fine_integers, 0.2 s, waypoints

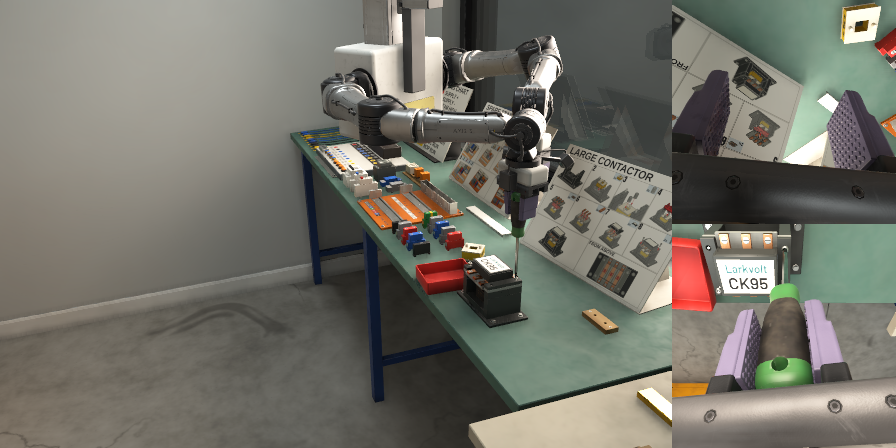R 690 -288 257, 0 0 -100, 98 -22 0, 32. L 573 -106 259, 1 -6 -100, -99 -13 0, 75. Base. Camera 1372 -1295 763, -73 55 -40, 63 78 -7
69031,-28781,25660,24519,19620,26,3153,57318,-10598,25867,23316,-20508,693,7466,0,0,0

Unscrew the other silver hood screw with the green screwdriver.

68810,-28831,25381,18542,25341,31,0,57258,-10586,25822,23309,-20500,673,7466,-6,3,-2
